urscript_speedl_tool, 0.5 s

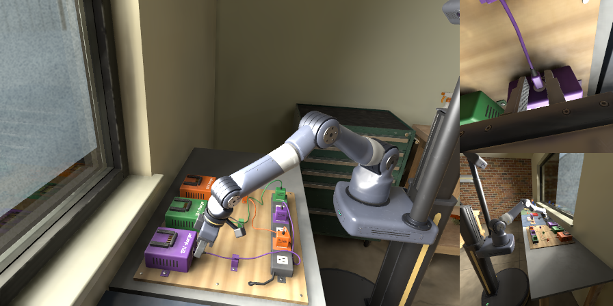R -63 639 693, -33 94 4, -14 -1 -99, 28. Base. Camera 693, 2 41 91, 100 -4 0

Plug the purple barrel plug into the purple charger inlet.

speedl(in_tool([0.015, -0.018, -0.114, -0.16, 0.03, 0.03]), a=5)
rq_move(103)
set_base([0.000, 0.000, 0.000])
